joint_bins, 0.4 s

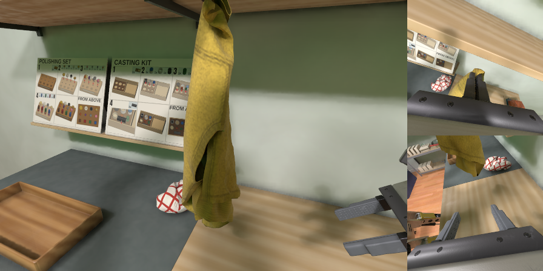R joints 85 100 -86 120 -49 53 -56, 371 -296 1017, 37 69 -62, 88 -48 0, 70. L joints 122 11 -60 81 -108 85 55, 476 -52 1397, 78 -43 -46, -41 -90 14, 4. Torso joints 396. Base. Head -6 22. Camera 132 -10 1307, 92 -10 -37, -11 -99 0

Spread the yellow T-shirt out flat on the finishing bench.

126 129 124 136 130 114 127 163 122 130 136 128 134 133 171 9 128 128 128 128 128 128
